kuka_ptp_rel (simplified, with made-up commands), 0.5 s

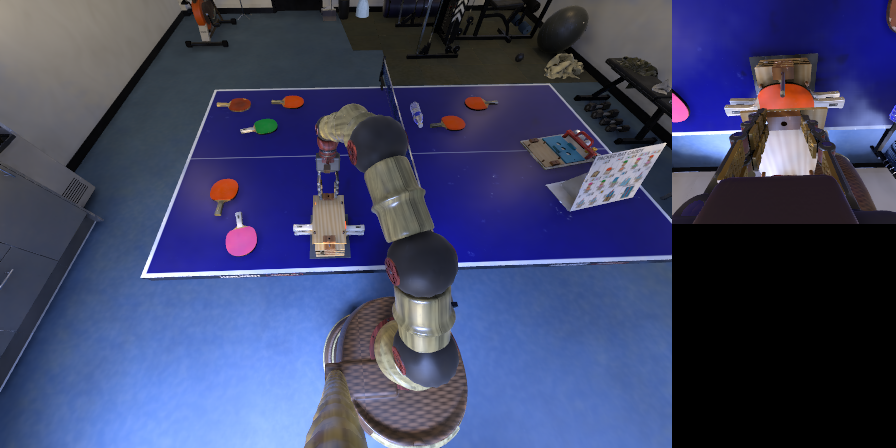R joints -15 38 24 65 6 69 13, 641 193 255, -29 3 -96, -3 -100 -2, 49. Torso joints 324. Base. Head -3 60. Camera 47 191 1038, 49 -3 -87, -5 -100 0

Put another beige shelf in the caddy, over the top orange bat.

PTP_REL {A1 0.53, A2 3.21, A3 -1.60, A4 -3.56, A5 -0.01, A6 1.78, A7 -0.91}
GRIP(39.8)
